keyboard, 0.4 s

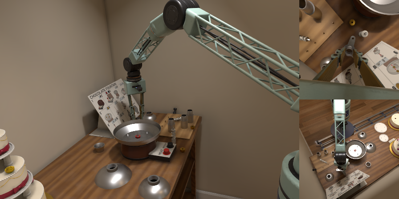R -119 575 1331, 0 100 1, -95 0 -32, 35. Camera 665, -2 33 94, 100 7 0

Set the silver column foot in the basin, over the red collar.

> d1 r89 s20 x12
